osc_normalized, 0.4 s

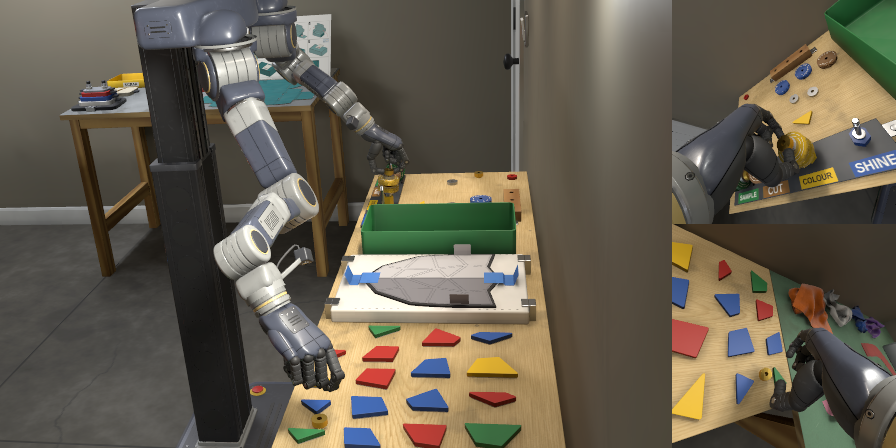R 298 -718 73, 0 0 -100, 81 -58 0, 24, tips 16 20 106, 17 74 108, 6 44 74, -10 40 66, -22 39 60. L 345 235 90, 0 0 -100, -99 -12 0, 9, tips 22 -29 106, 18 -61 109, 6 -45 62, -10 -43 56, -22 -42 51. Base. Camera 537 -1763 775, -16 91 -38, 99 14 -8

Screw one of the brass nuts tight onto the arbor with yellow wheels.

[0.002, 0.001, 0.000, 0.000, 0.000, 0.000, 0.50, 0.000, 0.000, 0.000, 0.000, 0.000, 0.000, 0.000, 0.000, 0.000, 0.000, 0.000, 0.000, 0.000, 0.000, 0.000, -0.018, 0.000, 0.005, -0.002, 0.004, 0.006, 1.00, 0.000, 0.000, 0.000, 0.000, 0.000, 0.000, 0.000, 0.000, 0.000, 0.000, 0.000, 0.000, 0.000, 0.000, 0.000, 0.000, 0.000, 0.000]
